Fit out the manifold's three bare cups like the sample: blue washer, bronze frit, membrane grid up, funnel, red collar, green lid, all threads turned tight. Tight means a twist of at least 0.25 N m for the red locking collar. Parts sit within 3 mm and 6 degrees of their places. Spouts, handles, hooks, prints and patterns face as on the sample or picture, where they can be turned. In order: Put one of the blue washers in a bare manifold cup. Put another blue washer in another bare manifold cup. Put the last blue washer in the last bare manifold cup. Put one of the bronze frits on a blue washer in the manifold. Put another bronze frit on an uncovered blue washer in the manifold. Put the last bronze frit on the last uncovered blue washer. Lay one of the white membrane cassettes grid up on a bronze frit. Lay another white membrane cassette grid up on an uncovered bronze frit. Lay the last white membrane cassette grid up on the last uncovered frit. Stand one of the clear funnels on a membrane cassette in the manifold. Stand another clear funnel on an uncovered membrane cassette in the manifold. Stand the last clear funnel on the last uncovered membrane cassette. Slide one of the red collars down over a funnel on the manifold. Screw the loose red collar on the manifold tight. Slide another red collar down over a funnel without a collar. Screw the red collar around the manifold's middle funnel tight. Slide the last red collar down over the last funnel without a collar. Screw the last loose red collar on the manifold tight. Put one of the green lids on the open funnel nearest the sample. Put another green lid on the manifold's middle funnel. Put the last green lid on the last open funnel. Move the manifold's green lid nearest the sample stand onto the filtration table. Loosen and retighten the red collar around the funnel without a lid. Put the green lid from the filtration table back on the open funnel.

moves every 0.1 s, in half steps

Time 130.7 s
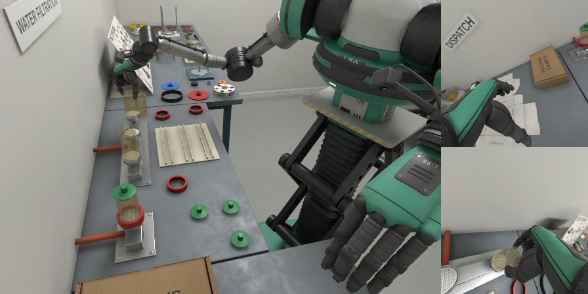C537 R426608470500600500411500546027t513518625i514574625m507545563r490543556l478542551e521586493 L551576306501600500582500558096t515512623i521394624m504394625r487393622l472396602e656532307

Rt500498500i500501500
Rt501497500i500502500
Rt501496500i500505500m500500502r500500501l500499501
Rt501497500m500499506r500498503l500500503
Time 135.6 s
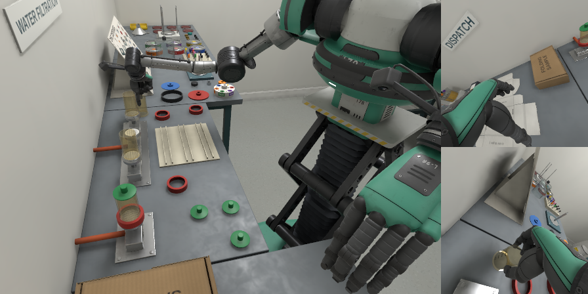C537 R426629502500600500489500599026t515518625i515575625m506543574r490540566l479539559e514584485 L551576306501600500582500558096t515512623i521394624m504394625r487393622l472396602e656532307

Rt501508499i501492499m501500497r500500497l500501498
Ri501491499l501500497
Rt501509499i501491499m500500497r500500497l501501497
Rm500500497r500500497l501501498
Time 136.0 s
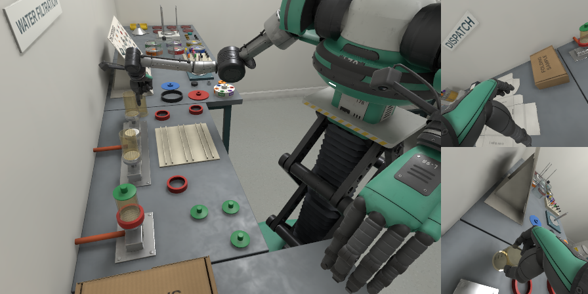C537 R426629502500600500489500599025t515519624i515573625m506543571r490540563l479540556e514584485 L551576306501600500582500558096t515512623i521394624m504394625r487393622l472396602e656532307

Rt500509499m500500497r500500497l501501498
Rm500500497r500500497l500500498
R500498500
R502490500m500500497r500501497l500500498
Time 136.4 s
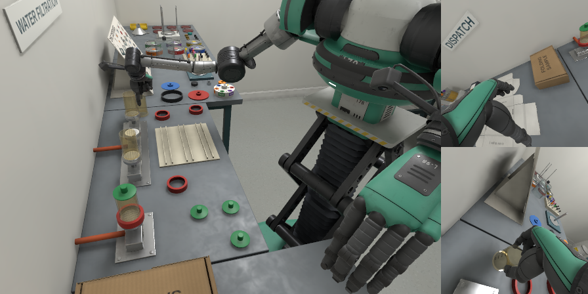C537 R426629502500600500489500599025t515519624i515573625m506543567r490540560l479540554e514584485 L551576306501600500582500558096t515512623i521394624m504394625r487393622l472396602e656532307

R502478500502496500500
R500458500502478500500m500500497r500501498l500501498
R500438498500456500500
R502420494500436500500m500501498r500501498
